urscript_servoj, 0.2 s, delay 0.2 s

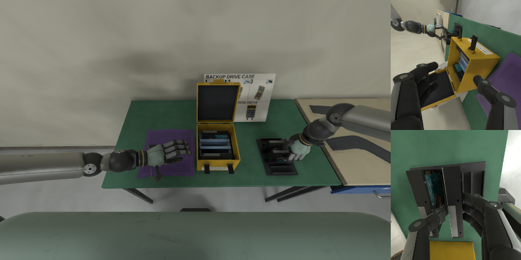R joints 94 75 -121 104 -59 -8 -63, 439 -457 904, 7 -1 -100, -100 -1 -7, 20, tips 0 -20 145, 23 18 147, 0 18 146, -23 18 147. L joints 68 68 -118 130 7 2 49, 384 53 1008, 29 -88 -38, -12 36 -92, 69, tips 0 44 145, 23 -43 146, 0 -43 147, -23 -43 146. Torso joints 840. Base. Head 0 55. Camera 126 -1 1555, 57 0 -82, 0 -100 0
servoj([1.6324, 1.3011, -2.1132, 1.8169, -1.0357, -0.1431, -1.0996]) # right
rq_move(214) # right
set_thumb([0.000, -0.020, 0.145]) # right
set_index([0.023, 0.018, 0.147]) # right
set_middle([0.000, 0.018, 0.146]) # right
set_ring([-0.023, 0.018, 0.147]) # right
servoj([1.1846, 1.1908, -2.0681, 2.2705, 0.1247, 0.0308, 0.8596]) # left
rq_move(116) # left
set_thumb([0.000, 0.044, 0.145]) # left
set_index([0.023, -0.043, 0.146]) # left
set_middle([0.000, -0.043, 0.147]) # left
set_ring([-0.023, -0.043, 0.146]) # left
set_torso([0.840])
set_base([0.000, 0.000, 0.0000])
set_head([0.0005, 0.9598])

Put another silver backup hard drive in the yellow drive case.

servoj([1.7214, 1.3495, -2.0460, 1.8966, -1.1868, -0.1216, -1.0583]) # right
rq_move(244) # right
set_thumb([0.000, 0.007, 0.130]) # right
set_index([0.023, 0.002, 0.141]) # right
set_middle([0.000, 0.004, 0.141]) # right
set_ring([-0.023, 0.002, 0.141]) # right
servoj([1.1838, 1.1920, -2.0688, 2.2710, 0.1257, 0.0316, 0.8579]) # left
rq_move(115) # left
set_middle([0.000, -0.042, 0.147]) # left
set_ring([-0.023, -0.042, 0.146]) # left
